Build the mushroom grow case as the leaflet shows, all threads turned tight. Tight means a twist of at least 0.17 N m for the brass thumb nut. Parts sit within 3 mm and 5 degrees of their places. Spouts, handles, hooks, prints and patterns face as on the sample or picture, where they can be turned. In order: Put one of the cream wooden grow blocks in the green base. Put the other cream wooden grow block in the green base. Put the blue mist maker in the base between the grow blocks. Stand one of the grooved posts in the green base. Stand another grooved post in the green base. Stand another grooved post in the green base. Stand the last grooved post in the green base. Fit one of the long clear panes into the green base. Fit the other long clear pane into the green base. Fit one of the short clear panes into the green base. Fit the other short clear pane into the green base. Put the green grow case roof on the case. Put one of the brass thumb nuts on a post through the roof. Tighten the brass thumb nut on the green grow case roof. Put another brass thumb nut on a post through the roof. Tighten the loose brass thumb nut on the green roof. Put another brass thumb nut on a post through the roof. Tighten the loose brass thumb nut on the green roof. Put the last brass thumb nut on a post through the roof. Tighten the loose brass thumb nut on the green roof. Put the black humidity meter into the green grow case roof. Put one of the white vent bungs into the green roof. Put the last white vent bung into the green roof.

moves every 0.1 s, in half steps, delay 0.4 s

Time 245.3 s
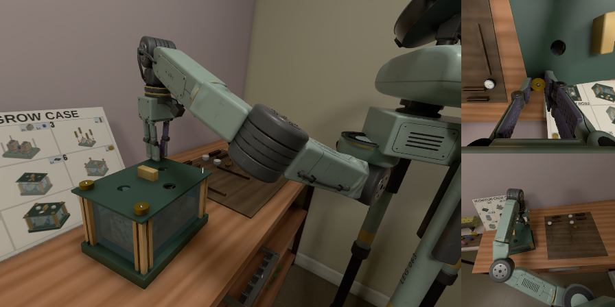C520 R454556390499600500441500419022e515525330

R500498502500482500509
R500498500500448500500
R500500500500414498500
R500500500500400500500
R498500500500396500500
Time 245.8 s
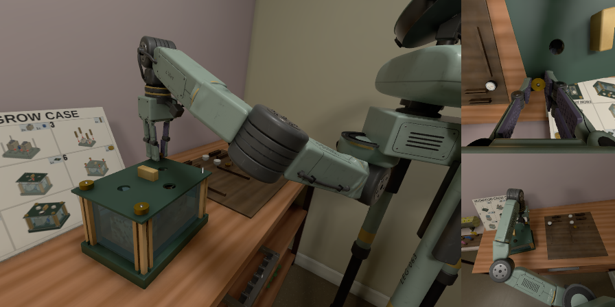C520 R454556390499600500443500418026e515525330

R500500500500394500500
R500500498500396500500
R500500500500398500500
R500500498500396500500
R500500500500394502500
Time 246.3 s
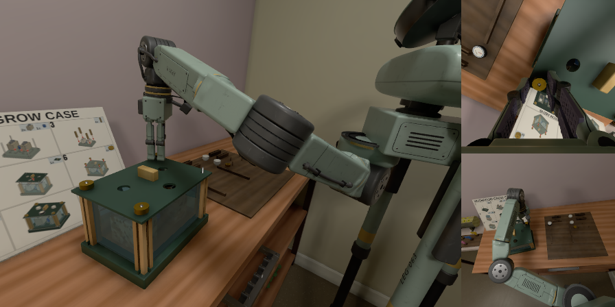C520 R454556391500600500511500401031e516521331

R500500500500396502500e504492499
R500500500502396500500
R500500498502396500500e500500500
R500500498500396500500e500502500
R500500500500396500500e500498500
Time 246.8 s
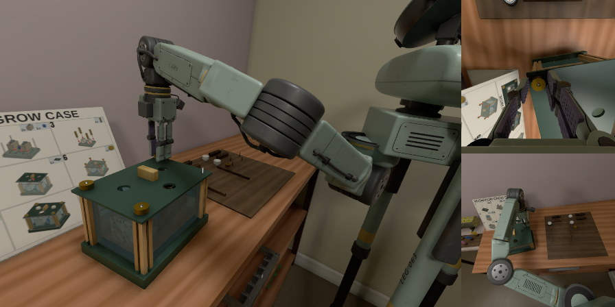C520 R454556390500600499588500453031e519515331

R500500500500398500500e498504498
R500500500500396500500
R500500500500394500500e500500500
R502498498500396500500e500502498
R502500500500396500500e500500500
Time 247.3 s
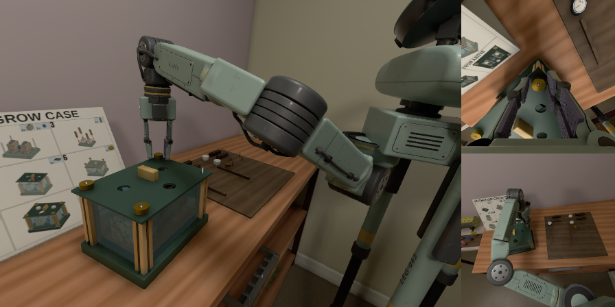C520 R454556390500600500584500554031e519515331

R500500500500394500500e498504500
R500500500500394500500
R500500500500396500500e500498500
R500500500500396500500e498502500
R500502502500396500500e500500500
